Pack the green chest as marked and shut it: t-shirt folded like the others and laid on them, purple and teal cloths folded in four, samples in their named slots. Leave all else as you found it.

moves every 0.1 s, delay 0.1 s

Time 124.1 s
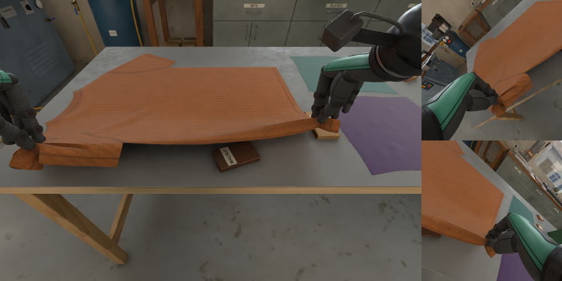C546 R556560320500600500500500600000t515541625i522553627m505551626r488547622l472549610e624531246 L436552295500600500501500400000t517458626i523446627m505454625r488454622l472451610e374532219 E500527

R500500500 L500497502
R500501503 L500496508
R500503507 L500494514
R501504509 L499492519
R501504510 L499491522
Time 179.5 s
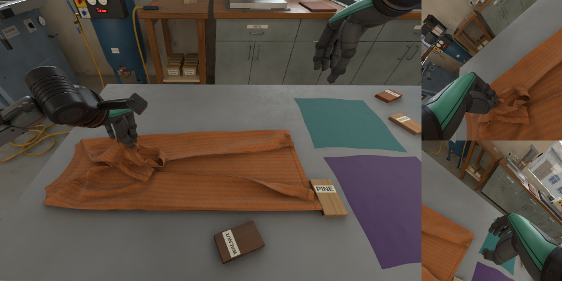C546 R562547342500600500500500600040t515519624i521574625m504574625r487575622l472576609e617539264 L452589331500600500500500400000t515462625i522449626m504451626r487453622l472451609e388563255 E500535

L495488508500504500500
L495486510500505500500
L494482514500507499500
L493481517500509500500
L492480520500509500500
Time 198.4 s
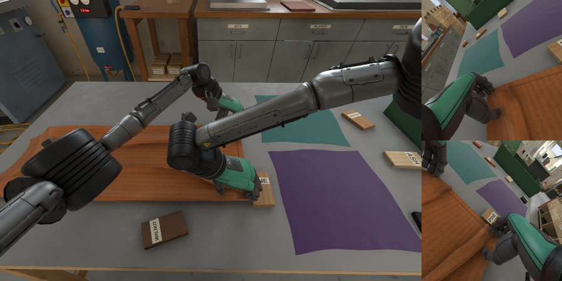C546 R516609309500600500598500520042t515518624i521575625m504575625r487576622l472577609e565523292 L519609365499600500404500473042t515482625i521424626m504425625r488424622l472422609e453562290 E500535

L500502500
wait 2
Rm500501500 Lm501499501
Li501501500
Li501501499
Lt500499500m500499500
hold
Ri500499500 Lm499499500
hold
R500501500 L499502500
R500502500 L499503500
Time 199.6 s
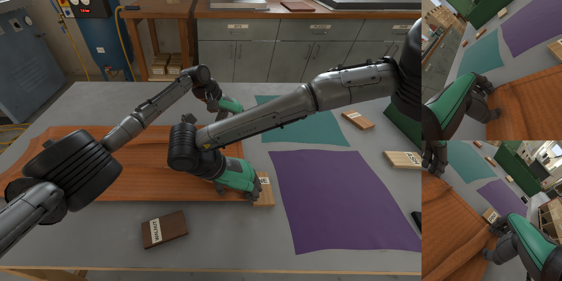C546 R516610309500600500598500520042t515518624i521575625m504576625r487576622l472577609e564524293 L519610365500600500404500473042t515482625i521425625m504424625r488424622l472422609e453562290 E500535

R499503500 L498504500i500500501
R498503500m501500500 L498504500t500499499
R499503500 L498505500
R499503500 Lm499500500
hold
Lt500501500m500501500
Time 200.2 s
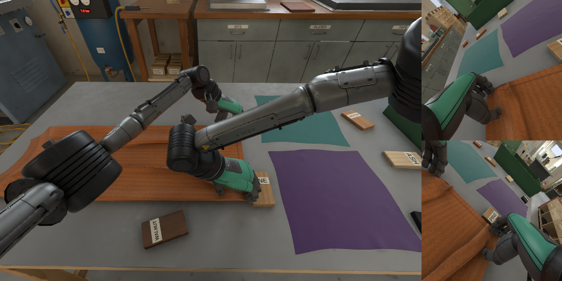C545 R516610310501600500598499520043t515518624i521576625m505576625r487576622l472577609e564524293 L519610366500600501404501473042t515481624i521424625m504424625r488424622l472422609e453563290 E500535

Rm499500500 Lm500501500
Rt500502500i500497500m499498500r500498500l500497500 Lt500499501i500503500m500502500r500502500l500502500
R498503500t500504500i500495500m500495500r500495500l500494500 L497505500t500496501i500505500m500505500r500505500l500505500
R497503500m500495500 L496505499i500505500r500505500
R496503500t500504500i500495500m500495500r500495500l500494500 L495505499t500495500i500505500m500505500r500505500l500505500
R496503499t500503500i500495500m500495500r500495500l500495500 L495505499t500495500i500505500m500505500r500505500l500505500
R496503499t500503500i500495500m500495500r500495500l500495500 L495505500t500495500i500506500m500505500r500505500l500505500
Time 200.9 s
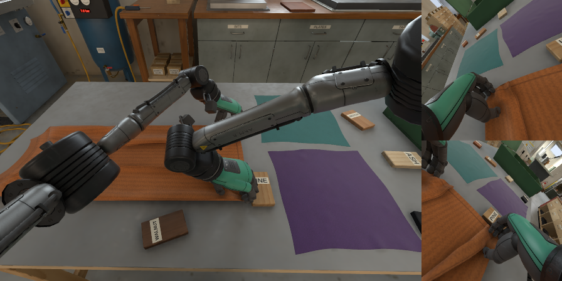C546 R515610309501600501598499520035t515522624i521573625m504570625r487570622l472570609e563525293 L518610365500600501404501473034t515478625i521428626m504429625r488430622l472428609e452563290 E500535

R496503499t500503500i500495500m500495500r500495500l501495500 L495505500t500495500i500506500m500505500r500505500l500505500
R496503500t500504500i500494500m500495500r500495500l501495500 L495505500t500494500i500506500m500505500r500505500l500505500
R496503500i500494500m500495500r500495500l500495500 L496505499t500494500i500506500m500505500r500505500l500505500
R496503500t500504500i500494500m500495500r500495500l500495500 L496505499t500494500i500506500m500505500r500505500l500505500
R496503500t500504500i500494500m500495500r500495500l500495500 L495505499t500494500i500506500m500505500r500505500l500505500
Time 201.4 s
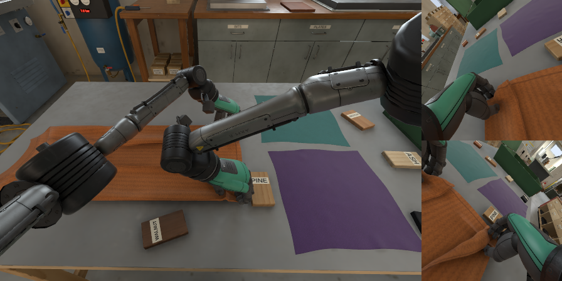C546 R514610309501600500598499520024t515526624i521568626m504563625r487562622l472562609e562525293 L516610365500600501404500473020t515471625i521436626m504437625r488438622l472436609e450564289 E500535

R496503500t500504500i500493500m500495500r500495500l500495500 L495506499t500493500i500507500m500505500r500505500l500506500
R496504500t500504500i500492499m500494500r500495500l500495500 L495506499t500493500i500507500m500505500r500505500l500506500
R496504499t500505500i500498499m500494500r500495500l500495500 L495506499t500492499i500503499m500506500r500505500l501506500
R496504499m500494500r500495500l500495500 L495506500t500491499m500506500r500506500l501506500
R496504500t499505500m500494500r500495500l500495500 L495506500t501491499m500506500r500506500l500506500
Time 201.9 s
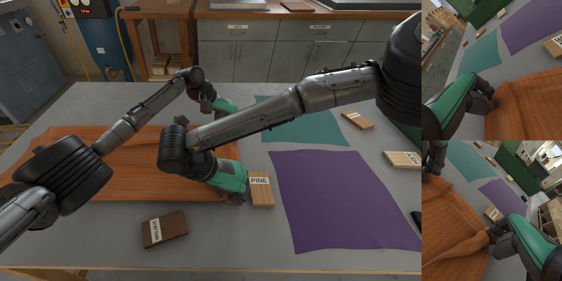C545 R512610309501600501598499520013t516531624i521564626m504555626r487555622l472554609e561525293 L515610365500600501404500473007t514465625i521441626m504444626r487446622l472445609e448565289 E500535

R496504500t499505500m500494500r500494500l500495500 L495506500t501496499m500507499r500506500l500505500
Rt499506500m500493499r500495500 L495506500t501489497i500505499m500504498r500502499l500500499
Rt500507500i500499500m500497499 L496506500t502481493i500510497m500505496l500499500
R498504500t500508499m500498498 Lt503474490i500513496m501507496
Rt500507498i500496499m500495498r500502500l500503500
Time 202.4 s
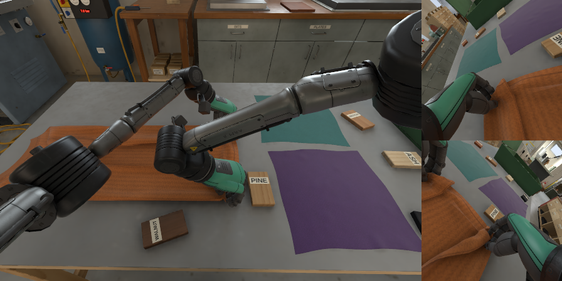C546 R511610309501600500598499520008t516536626i521566626m504552627r487548622l472549609e560525293 L514610364500600501404500473003t514462625i521442625m504445626r487450621l472449609e447565289 E500535

Rt500514495i500491498m501492497 Li499511496r500501500
Rt501520492i500487497m501490496
Rt501522491i500487496m501490495
hold
hold
